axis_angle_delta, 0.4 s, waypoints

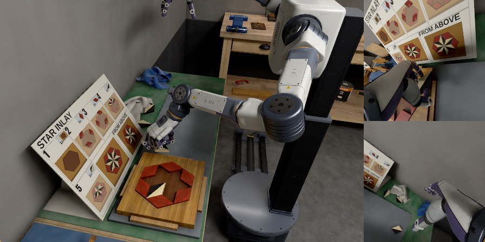R 516 70 443, 0 0 -100, 100 0 0, 96, tips 15 -12 123, 21 106 124, 4 106 125, -13 107 122, -28 104 102. L 502 425 68, -6 -1 -100, -83 -56 5, 24, tips 17 -20 107, 17 -72 108, 7 -45 63, -10 -43 57, -22 -42 51. Camera 305 1139 711, 13 -80 -58, -98 -19 4

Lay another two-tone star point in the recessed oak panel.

right position: 0.0 0.0 -0.1
left position: -0.9 10.0 -0.5; rotation: -0.02 0.06 1.00 17.6; gripper: 0.9; thumb: 0.1 -1.1 -0.3; index: 0.1 1.0 -0.4; middle: 0.0 0.0 0.1; ring: 0.0 0.0 0.0; little: 0.0 0.1 0.1
